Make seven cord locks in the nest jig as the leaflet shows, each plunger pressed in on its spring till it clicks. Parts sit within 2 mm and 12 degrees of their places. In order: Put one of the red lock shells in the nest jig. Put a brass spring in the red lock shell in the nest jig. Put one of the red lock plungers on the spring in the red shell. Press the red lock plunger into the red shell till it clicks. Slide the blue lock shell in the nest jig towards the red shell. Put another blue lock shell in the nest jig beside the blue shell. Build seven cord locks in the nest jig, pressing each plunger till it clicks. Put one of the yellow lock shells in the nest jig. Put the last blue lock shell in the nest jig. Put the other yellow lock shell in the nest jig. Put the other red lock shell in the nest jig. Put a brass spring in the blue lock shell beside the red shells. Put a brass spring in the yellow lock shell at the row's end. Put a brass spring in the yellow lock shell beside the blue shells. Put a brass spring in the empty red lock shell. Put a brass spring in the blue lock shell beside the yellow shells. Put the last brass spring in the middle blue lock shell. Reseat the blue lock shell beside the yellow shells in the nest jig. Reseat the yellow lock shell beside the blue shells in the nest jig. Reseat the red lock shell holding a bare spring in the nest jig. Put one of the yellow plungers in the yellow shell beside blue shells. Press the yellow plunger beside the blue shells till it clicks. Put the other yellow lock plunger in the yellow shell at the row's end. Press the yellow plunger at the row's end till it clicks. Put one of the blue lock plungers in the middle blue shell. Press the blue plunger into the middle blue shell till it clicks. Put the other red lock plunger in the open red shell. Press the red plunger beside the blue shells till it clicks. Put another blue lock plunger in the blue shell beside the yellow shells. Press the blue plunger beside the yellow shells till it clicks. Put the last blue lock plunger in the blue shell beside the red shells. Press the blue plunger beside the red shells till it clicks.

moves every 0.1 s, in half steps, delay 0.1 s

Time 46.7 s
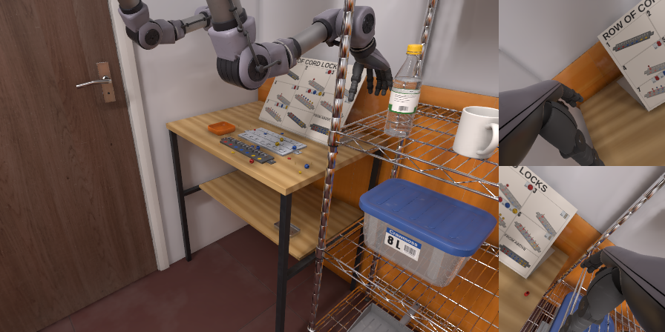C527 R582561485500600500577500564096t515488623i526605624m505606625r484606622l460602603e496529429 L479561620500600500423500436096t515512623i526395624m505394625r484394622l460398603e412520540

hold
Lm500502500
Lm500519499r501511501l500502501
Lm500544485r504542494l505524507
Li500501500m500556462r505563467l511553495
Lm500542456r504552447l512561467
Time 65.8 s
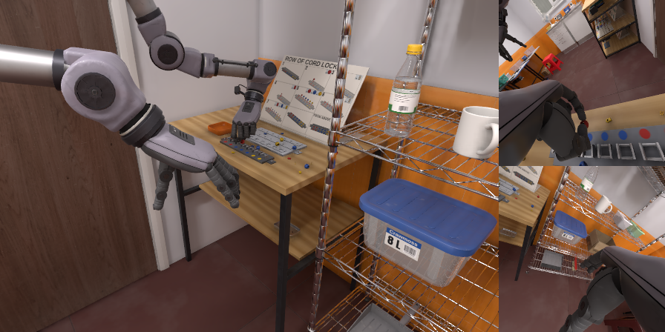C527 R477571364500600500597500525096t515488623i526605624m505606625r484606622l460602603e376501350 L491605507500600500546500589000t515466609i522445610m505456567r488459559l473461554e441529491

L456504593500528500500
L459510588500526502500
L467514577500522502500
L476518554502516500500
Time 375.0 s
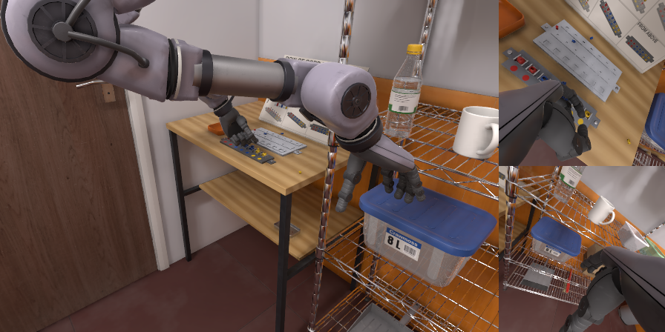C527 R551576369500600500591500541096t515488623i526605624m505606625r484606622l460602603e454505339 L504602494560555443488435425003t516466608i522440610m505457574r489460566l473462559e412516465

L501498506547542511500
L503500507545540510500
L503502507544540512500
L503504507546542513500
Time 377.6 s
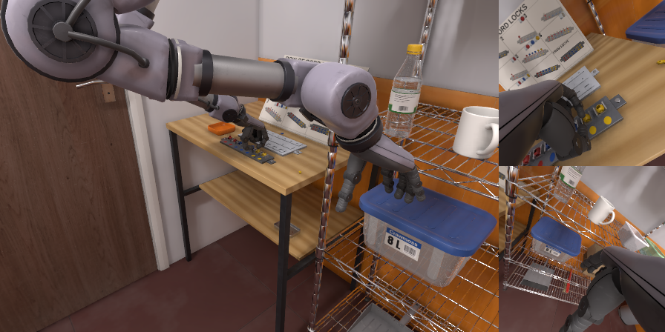C527 R551576369500600500591500541096t515488623i526605624m505606625r484606622l460602603e454505339 L502611501500600500423500436003t516466608i522440610m505457574r489460566l473462559e426523447

L498512500
L496514499500500502500
L494518497
L493520497i500498503
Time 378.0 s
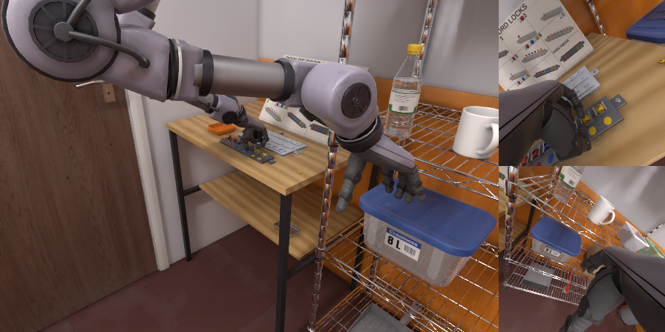C527 R551576370500600500591500541096t515488623i526605624m505606625r484606622l460602603e454505339 L503612502501600500423501436001t516466608i522443606m505457574r489460566l473462559e426523447

L491520496i500497505
Li500496506
Li500495507
Li501494507
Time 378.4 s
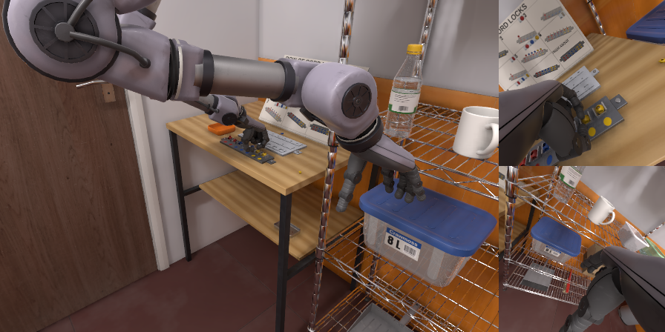C527 R551576370500600500591500541096t515488623i526605624m505606625r484606622l460602603e454505339 L503613502501600500423501436001t516466608i522444606m505457574r489460566l473462559e427524448

Li501493508
L487512493i501492508
L487508492i501491509
L489506492i501491508
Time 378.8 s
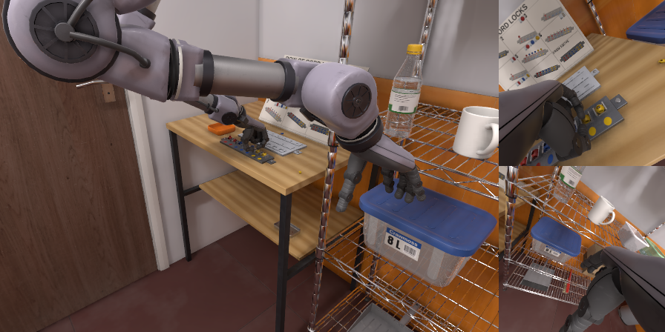C527 R551576370500600500591500541096t515488623i526605624m505606625r484606622l460602603e454505339 L503612501501600500423501436002t516466608i522442609m505457574r489460566l473462559e426523447

L491504492
L493504493i501492506
L495502495
L496502497i501494503
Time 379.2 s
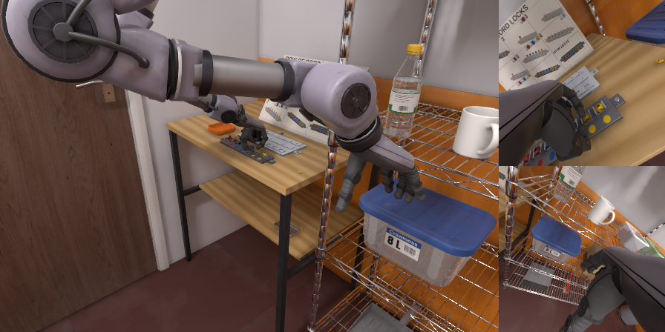C527 R551576370500600500591500541096t515488623i526605624m505606625r484606622l460602603e454505339 L502611501500600500423500436004t516466608i522439613m505457574r489460566l473462559e425522446

L498502498i500496502
L498500498500500500500i500497501
L498498498i500498500
L500494500i500500499
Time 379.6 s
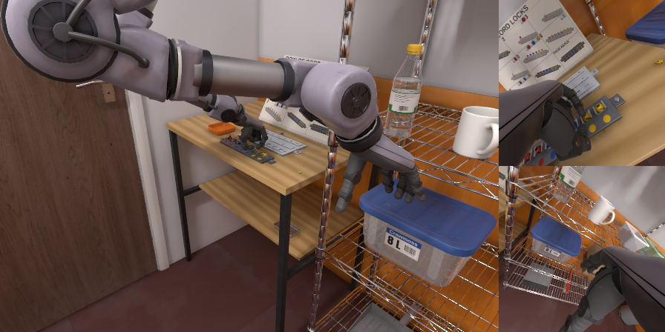C527 R551575369500600500591500541096t515488623i526605624m505606625r484606622l460602603e454505339 L502611500500600500423500436005t516466608i522436613m505457574r489460566l473462559e425522446

L502488500i500502498
L500486500i500504497
L498488500i500504498
L500492500i500503498
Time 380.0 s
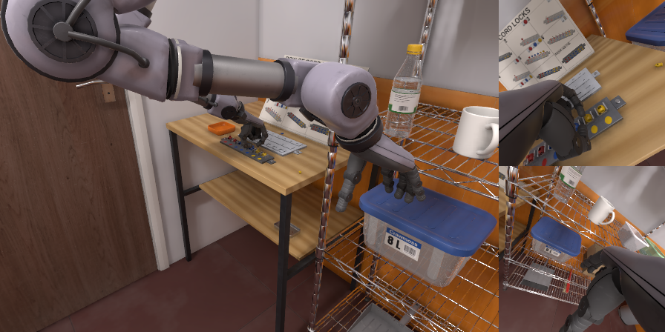C527 R551575369500600500591500541096t515488623i526605624m505606625r484606622l460602603e454505339 L502608500500600500423500436004t516466608i522438611m505457574r489460566l473462559e424522445

hold
hold
hold
L500496500
L500492500
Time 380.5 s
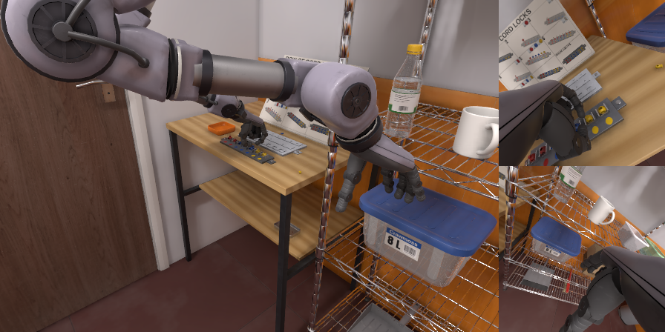C527 R551575369500600500591500541096t515488623i526605624m505606625r484606622l460602603e454505339 L502608500500600500423500436002t516466608i522441609m505457574r489460566l473462559e424521445

L500486500
L498484500
hold
L500496500
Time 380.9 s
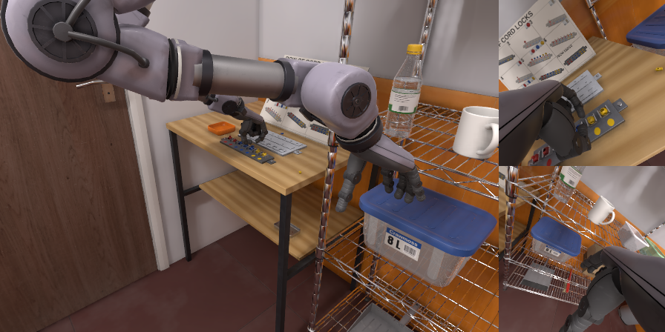C527 R551575369500600500591500541096t515488623i526605624m505606625r484606622l460602603e454505339 L502605500500600500423500436002t516466608i522441609m505457574r489460566l473462559e423520445

hold
hold
B499500499
B496498492
B491495479
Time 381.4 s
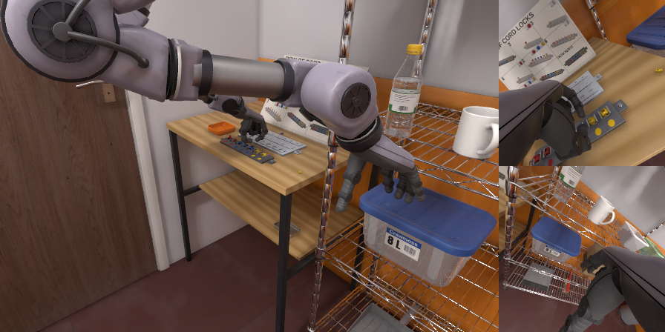C527 R550575369500600500591500541096t515488623i526605624m505606625r484606622l460602603e454505339 L502604500500600500423500436002t516466608i522441609m505457574r489460566l473462559e423520444

B484492464
B478489449
B472486438
B469484430
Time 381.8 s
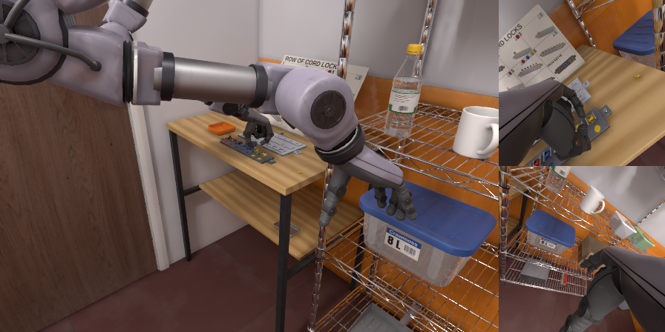C527 R540575356500600500595500530096t515488623i526605624m505606625r484606622l460602603e443505337 L506604492500600500416500446002t516466608i522441609m505457574r489460566l473462559e422520445

B467484426
B467485425
B468485427
B470486432
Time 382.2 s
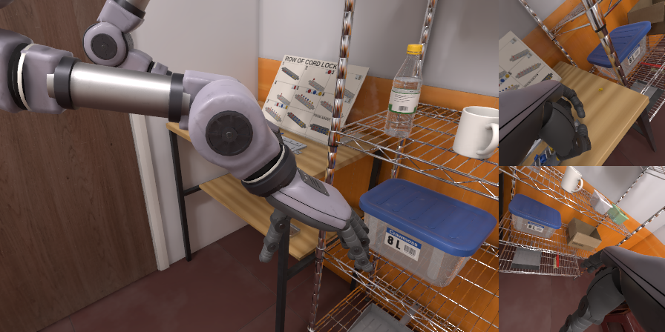C527 R516575334500600500600500509096t515488623i526605624m505606625r484606622l460602603e418505336 L512605474500600500406500465002t516466608i522441609m505457574r489460566l473462559e420520446

B474487440
B479489451
B485492465
B492496481
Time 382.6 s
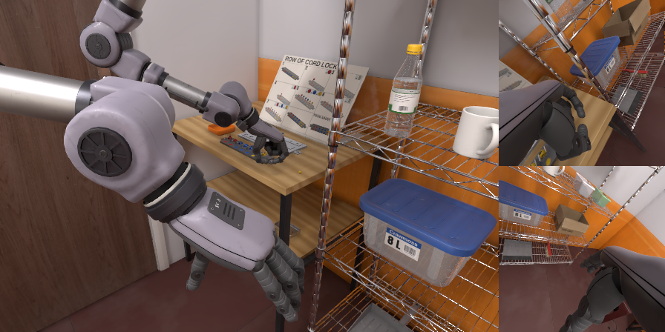C527 R495576321500600500600500493096t515488623i526605624m505606625r484606622l460602603e397505340 L514605460500600500402500480002t516466608i522441609m505457574r489460566l473462559e419520448

hold
hold
hold
hold
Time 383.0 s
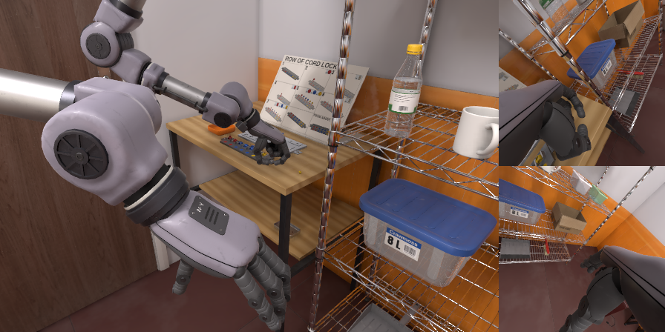C527 R493576320500600500600500491096t515488623i526605624m505606625r484606622l460602603e393505341 L514604459500600500402500482002t516466608i522441609m505457574r489460566l473462559e418520448

hold
hold
L518500512t500501500i500499500
L538502523
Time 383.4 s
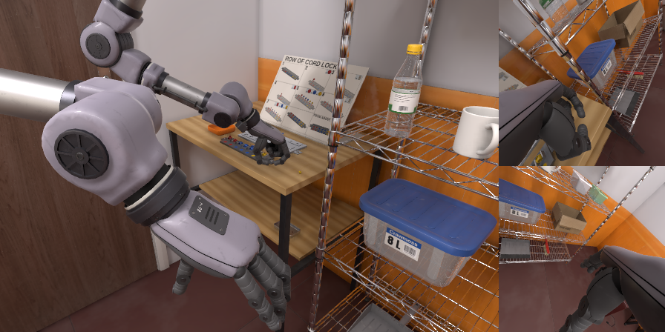C527 R492575320500600500600500491096t515488623i526605624m505606625r484606622l460602603e394505341 L514605459500600500402500482002t516466608i522441609m505457574r489460566l473462559e418520448

L564506539500502500500t500501500
L575510545
L579516545500502500500
L570522542
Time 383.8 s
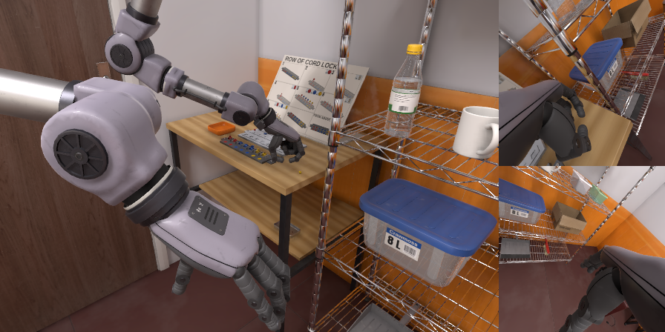C527 R492576320500600500600500491096t515488623i526605624m505606625r484606622l460602603e393505341 L530607467500600499401500483004t516467608i522440610m505457574r489460566l473462559e431527460

L551526530502502500500
L533526520
L513518507
L504510503
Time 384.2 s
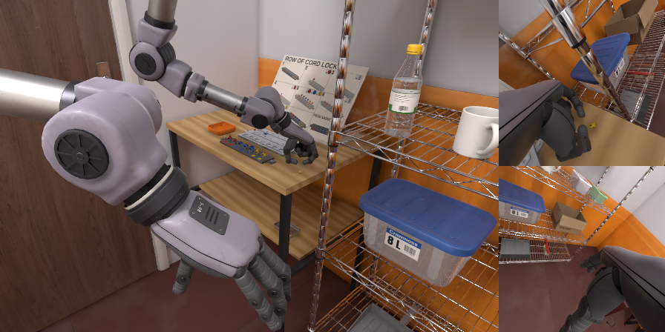C527 R492575320500600500600500491096t515488623i526605624m505606625r484606622l460602603e393505341 L537612472500600500401500484004t516467608i522440610m505457574r489460566l473462559e439531463

hold
hold
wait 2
L499510494500498500500
L500518492
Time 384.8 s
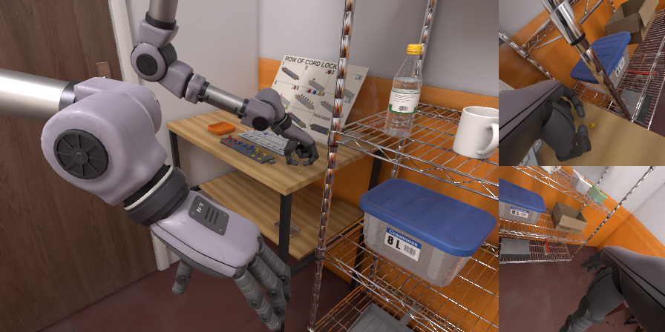C527 R492576320500600500600500491096t515488623i526605624m505606625r484606622l460602603e393505341 L537612472500600500401500484004t516467608i522440610m505457574r489460566l473462559e440531463

L502522490498498500500
L503518496
L500516498
L498514500
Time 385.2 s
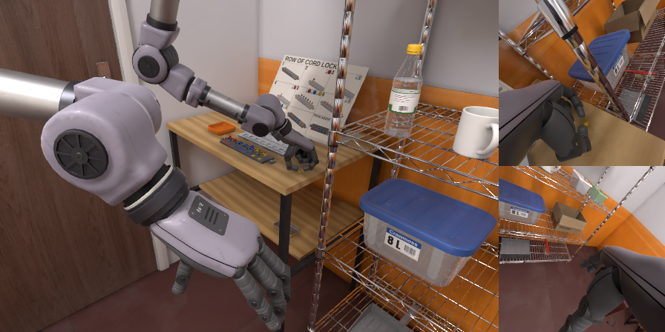C527 R492576320500600500600500491096t515488623i526605624m505606625r484606622l460602603e393505341 L538616471500600499401500483004t516467608i522440610m505457574r489460566l473462559e441532461

L498510500
L502506500
hold
hold
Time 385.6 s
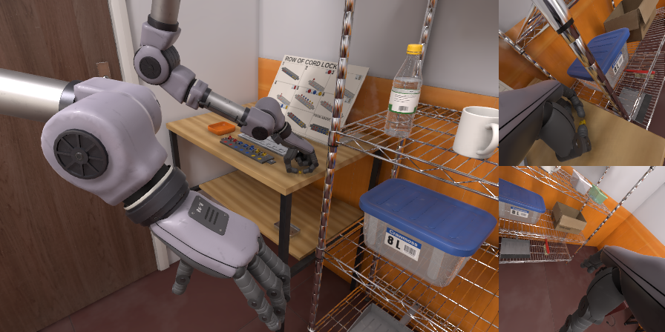C527 R492576320500600500600500491096t515488623i526605624m505606625r484606622l460602603e393505341 L537618471500600499401500483004t516467608i522440610m505457574r489460566l473462559e442533460

Lt500498500i500502500
Lt500495500i500505500
hold
Lt500496500i500505500
Lt500497500i500505500
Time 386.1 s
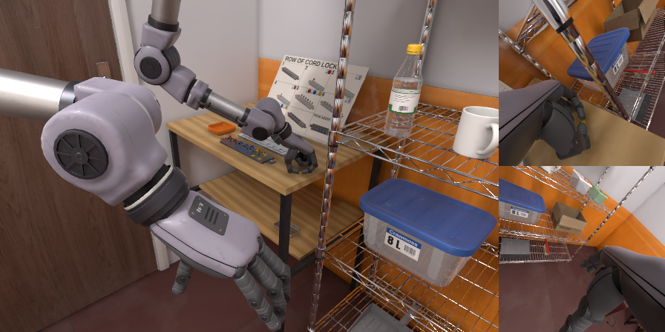C527 R492576320500600500600500491096t515488623i526605624m505606625r484606622l460602603e393505341 L538618471500600499401500483000t516463608i522444610m505457574r489460566l473462559e442533460

Lt500502500i500501500
Lt501499498i500502498m500500499r500500499l500500499
Lm500500497r500500497l500500497
Lt501496498i500503498
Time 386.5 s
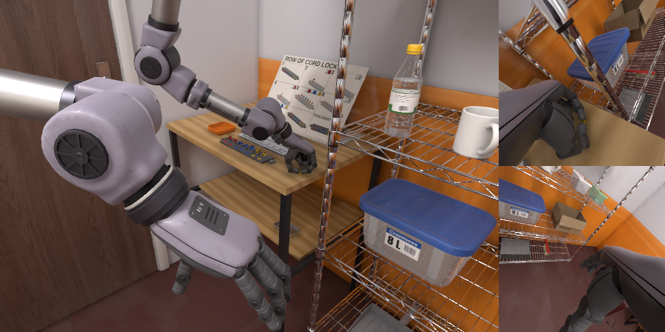C527 R492576320500600500600500491096t515488623i526605624m505606625r484606622l460602603e393505341 L538618471500600499401500483000t515464608i522446610m505457574r489460566l473462559e442533460

L500500500m500500497r500500497
Lt500497500m500500497r500500497l500500498
Lm500500497l500500498
Lm500500497r500499498
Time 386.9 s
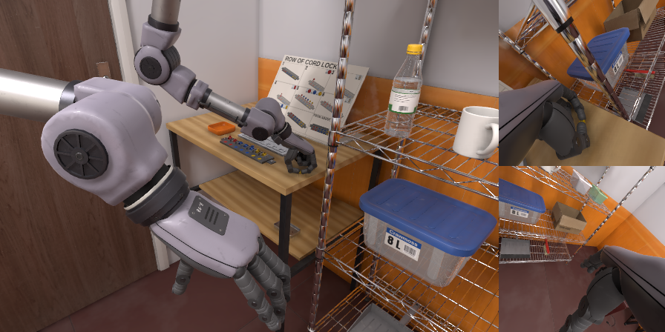C527 R492576320500600500600500491096t515488623i526605624m505606625r484606622l460602603e393505341 L537618471500600499401500483000t516463608i522445609m505457570r489460562l473462556e442533460

L500498500
L500488500m500499498r500499498l500499499
L498476500500502500500
L496470499500512500500
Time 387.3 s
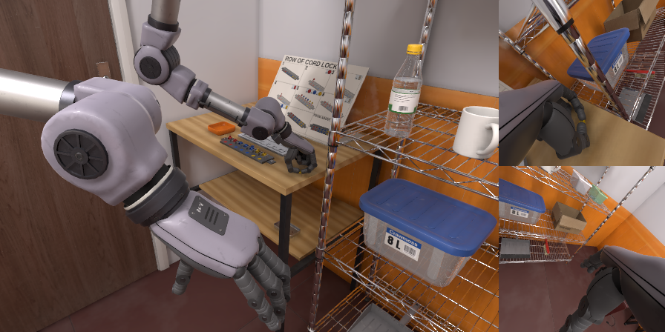C527 R492576320500600500600500491096t515488623i526605624m505606625r484606622l460602603e393505341 L537618471500600499401500483000t515463608i522445609m505456567r488459560l473462555e442532460

L494474499502522500500
L494480499502530500500
L491484496500534500500
L491486496498538500500
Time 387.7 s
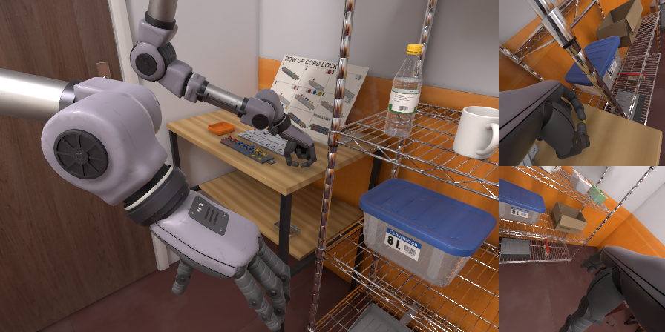C527 R492576320500600500600500491096t515488623i526605624m505606625r484606622l460602603e393505341 L536612470500600500400500496000t515463608i522445609m505456566r488459559l473461554e439530464

L491490496498540500500
L491492496500540500500
L491494496500540500500
L491494496500538500500
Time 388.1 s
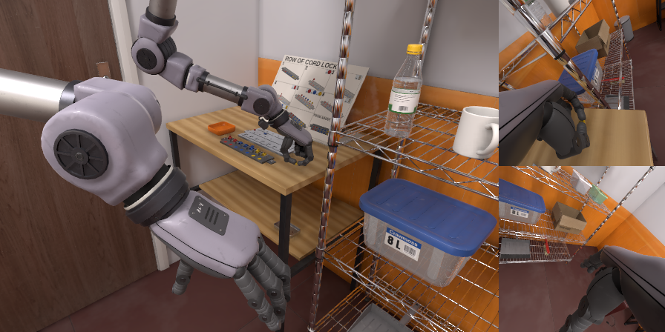C527 R492576320500600500600500491096t515488623i526605624m505606625r484606622l460602603e393505341 L534610469500600500403500524000t515462608i522446609m505456566r488459559l473461554e438528472

L491494496498538500500
L490496498498538502500
L490498498500538502500
L492498499500540500500
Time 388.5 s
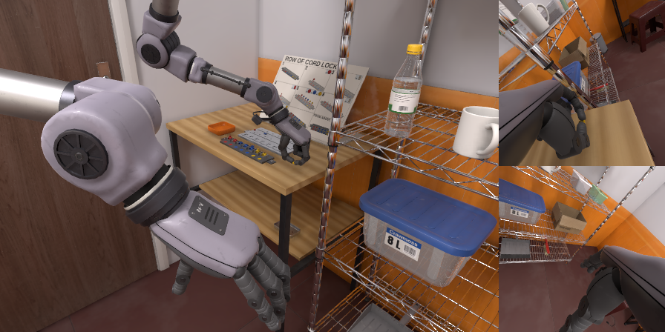C527 R492576320500600500600500491096t515488623i526605624m505606625r484606622l460602603e393505341 L532609469500600500413500550000t515462608i522446609m505456566r488459559l473461554e440525481

L491500496500538500500
L491500496500538500500
L491500496500540502500
L491502496500540502500
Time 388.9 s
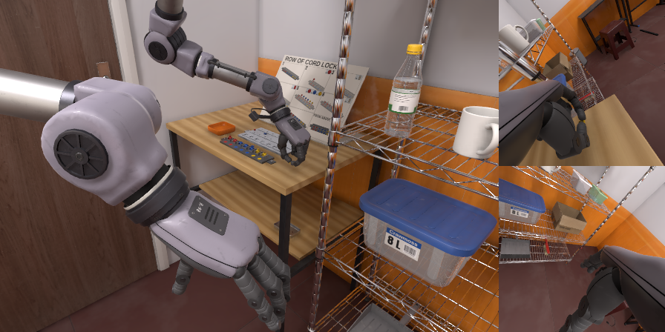C527 R492576320500600500600500491096t515488623i526605624m505606625r484606622l460602603e393505341 L530609468501600500433500574000t515462608i522446609m505456566r488459559l473461554e444523487

L490502498498538502500
L491502496498538500500
L490504498500538500500
L491504496500540500500
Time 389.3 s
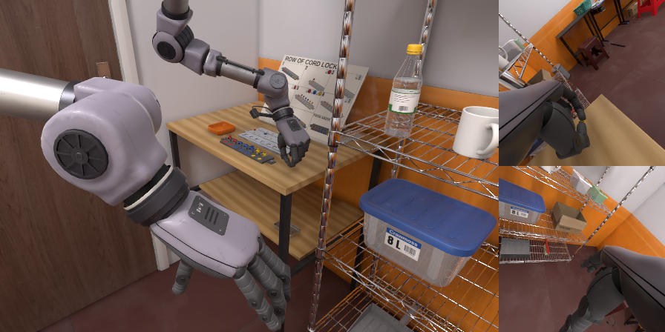C527 R492576320500600500600500491096t515488623i526605624m505606625r484606622l460602603e393505341 L528609467501600500453501588000t515462608i522446609m505456566r488459559l473461554e448523490

L491506496500538502500
L491506496500538502500
L491508494500538500500
L491510496500538500500
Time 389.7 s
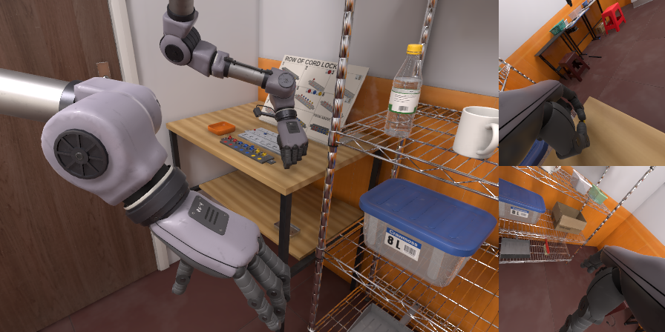C527 R492576320500600500600500491096t515488623i526605624m505606625r484606622l460602603e393505341 L526610466500600500479500598000t515462608i522446609m505456566r488459559l473461554e453525489

L491514496500538500500
L493514497500534502500
L494516497502528502500
L494518499502518500500
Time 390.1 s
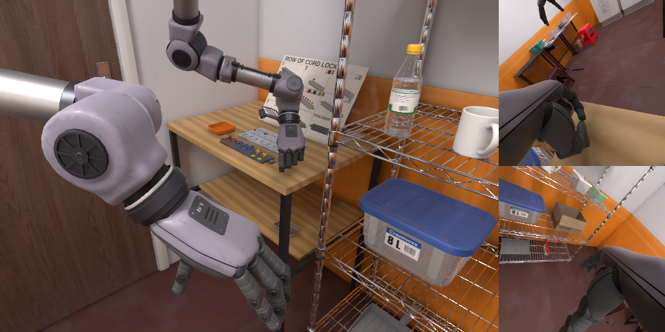C527 R492576320500600500600500491096t515488623i526605624m505606625r484606622l460602603e393505341 L524613465500600499509501600000t515462608i522446609m505456566r488459559l473461554e459529484

L496520497500512500500
L498518500
L502514500
L500510500
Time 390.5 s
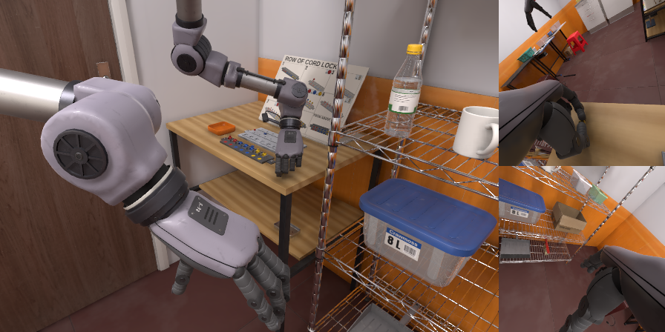C527 R492575320500600500600500491096t515488623i526605624m505606625r484606622l460602603e393505341 L524617465500600499516501599000t515462608i522446609m505456566r488459559l473461554e461531481

L498508500i500502499
Lt500499500i500501500
Lt500501500i500499500
hold
